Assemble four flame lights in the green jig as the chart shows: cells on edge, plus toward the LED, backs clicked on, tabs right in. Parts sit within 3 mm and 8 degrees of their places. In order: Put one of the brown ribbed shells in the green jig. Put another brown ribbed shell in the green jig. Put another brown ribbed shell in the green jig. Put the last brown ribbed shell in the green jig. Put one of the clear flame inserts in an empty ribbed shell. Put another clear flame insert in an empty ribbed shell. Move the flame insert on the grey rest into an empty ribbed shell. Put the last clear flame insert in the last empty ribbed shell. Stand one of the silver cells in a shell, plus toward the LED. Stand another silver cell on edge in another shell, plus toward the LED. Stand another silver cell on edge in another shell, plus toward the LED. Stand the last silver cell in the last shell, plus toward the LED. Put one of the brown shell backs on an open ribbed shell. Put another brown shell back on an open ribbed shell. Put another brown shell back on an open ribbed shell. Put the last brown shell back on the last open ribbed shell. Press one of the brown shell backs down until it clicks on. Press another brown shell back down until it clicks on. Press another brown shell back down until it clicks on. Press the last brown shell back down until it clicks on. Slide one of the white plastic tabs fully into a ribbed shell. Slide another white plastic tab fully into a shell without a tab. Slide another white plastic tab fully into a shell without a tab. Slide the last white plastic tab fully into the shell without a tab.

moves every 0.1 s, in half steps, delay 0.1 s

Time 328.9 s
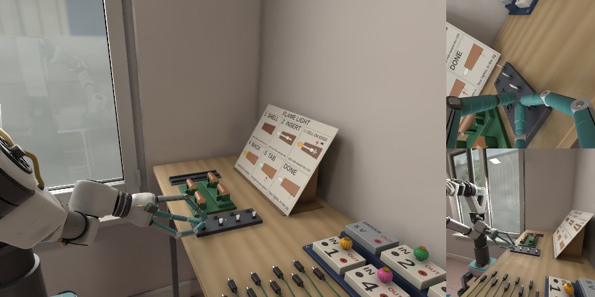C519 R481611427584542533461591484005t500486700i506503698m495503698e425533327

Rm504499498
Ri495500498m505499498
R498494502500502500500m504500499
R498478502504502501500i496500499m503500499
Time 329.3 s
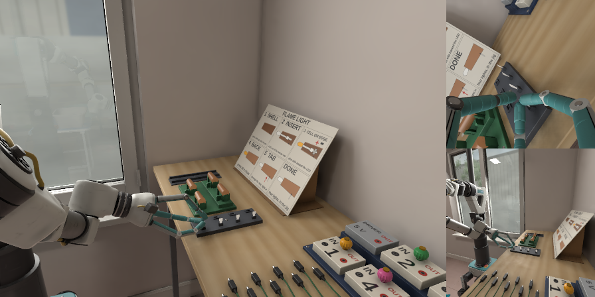C519 R481611427584542533461591484003t500486700i505502698m495502697e425533327

R499460506509506507500
R502454512524514517500
R501460522540524529500
R504468532558536541500
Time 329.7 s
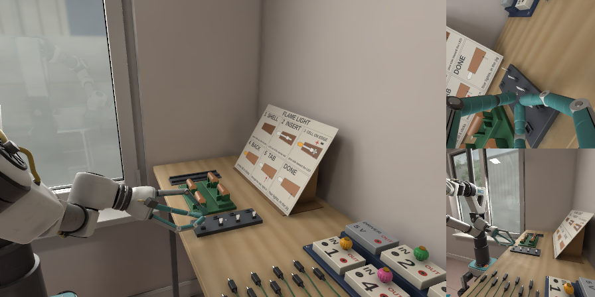C519 R481607427584544532456590491004t500487700i505502698m495502698e424532326

R505474538567546548500e509498509
R505480542571552551500e514500514
R505484542572556553500
R505490542570560553500
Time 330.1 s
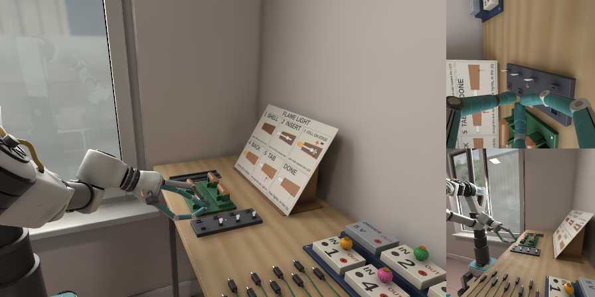C519 R482603433579554530438570535004t500487700i505502698m495502698e426531327

R505492542567562552500
R507492541565566550500
R507492541563568550500
R507492541561570550500e521512536
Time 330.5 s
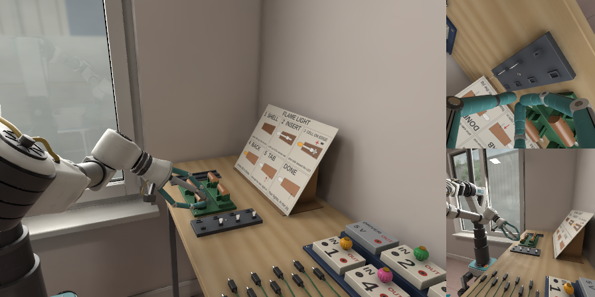C519 R483602440570566528444526579004t500487700i505502698m495502698e428534332

R507492541557572549500
R507492541555576547500
R507494541553580548500
R507494541550582546500
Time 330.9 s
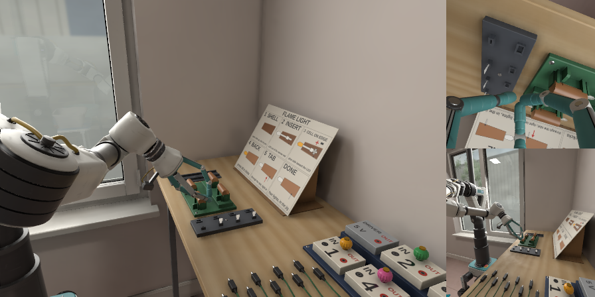C519 R484602447560576525483482597004t500487700i505502698m495502698e432538339

R507494541548582544500
R507498541544584543500
R509502539540584541500e513528555
R507508537535582540500e511528555
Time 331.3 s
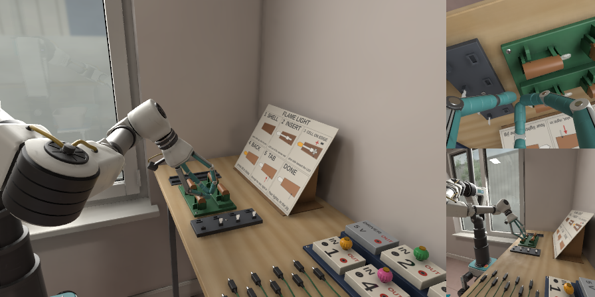C519 R485602453549584521537458582004t500487700i505502698m495502698e435543348

R509514535531576534500e509528551
R508520529522560527500
R511524523514540516500
R508518513507522509500
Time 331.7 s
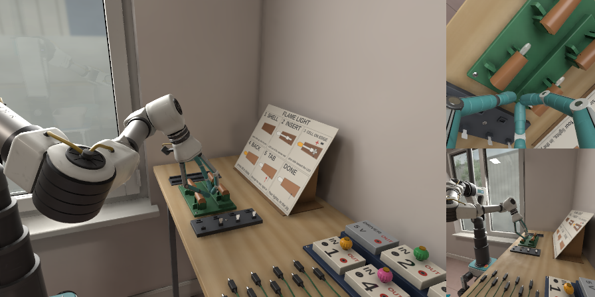C519 R486606459539591518577458547004t500487700i505502698m495502698e437549358

hold
hold
hold
R498496500500496498500
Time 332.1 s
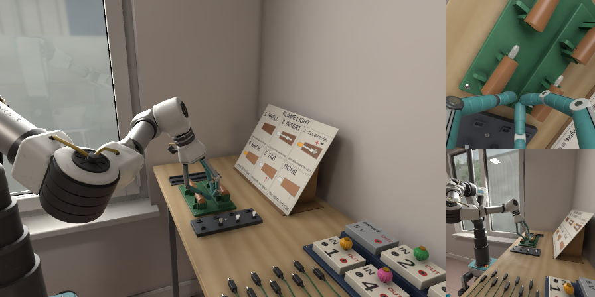C519 R487608461536592517583460538004t500487700i505502698m495502698e437550361

R500496502500494498500
R500496502500492500500
R502498502500492500500
R504498501
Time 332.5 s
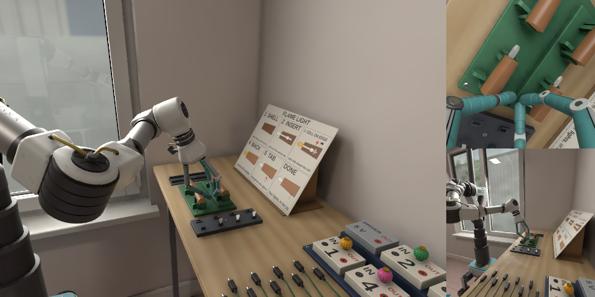C519 R488608461536591518582460541004t500487700i505502698m495502698e437550360

R504498503
hold
hold
hold
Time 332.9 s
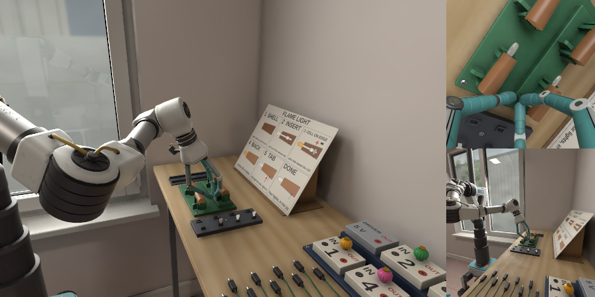C519 R489608461536591519581460542004t500487700i505502698m495502698e437550360

hold
R498498502500502500500
R498498502500504500500
R499498504500506500500
R499498504500508500500
R501498504500508500500
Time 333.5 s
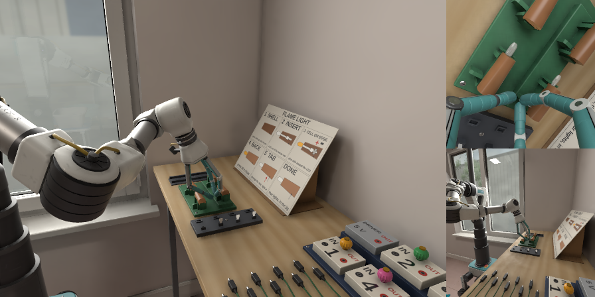C519 R489608461536591518582460540004t500487700i505502698m495502698e437550361

R503498504
R504496503500504500500
R506496503
hold
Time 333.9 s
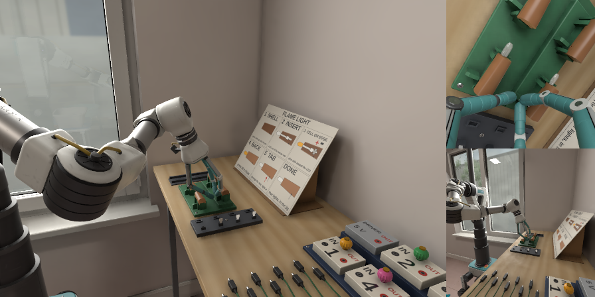C519 R489608462537592517584460537004t500487700i505502698m495502698e437551362

hold
hold
R496498501
R492498499
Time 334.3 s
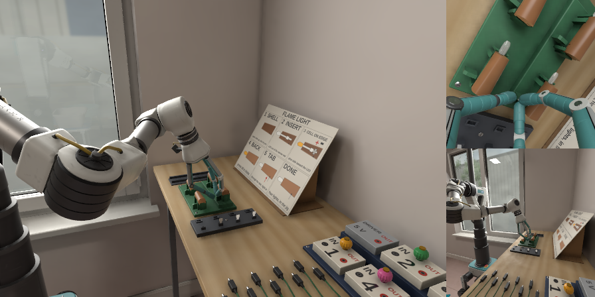C519 R490608462537592517584460537003t500487700i505502697m495501697e438550363

hold
hold
hold
hold
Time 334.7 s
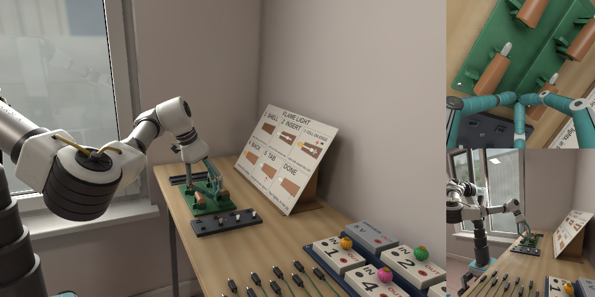C519 R489608462537592517584460537004t500487700i505502698m495501698e437551362

R496498501500502498500
R496498503500506498500
R496498503500506500500
R499496504500508500500
R501496504
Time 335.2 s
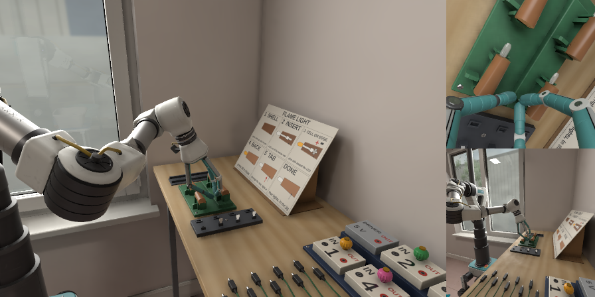C519 R489608462537591516585459535004t500487700i505502698m495502698e437551363

R503496504
R504498503500502500500
R504498503
hold
